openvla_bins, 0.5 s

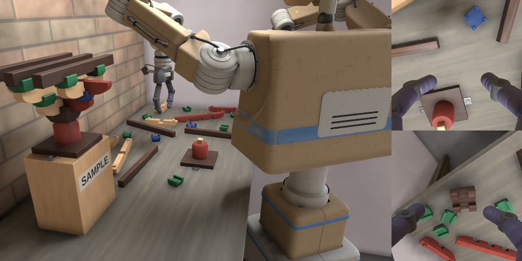R 269 -141 1262, -11 87 49, -77 23 -59, 65, tips 0 -44 146, 0 38 146. L -112 -82 1087, -1 93 38, 41 -34 85, 49, tips 0 36 147, 0 -30 147. Base. Camera 487, 1 -93 -37

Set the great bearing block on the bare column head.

96 161 163 140 96 126 133 128 130 128 128 129 129 101 134 130 128 60 101 67 128 127 128 128 128 128 128 128 128
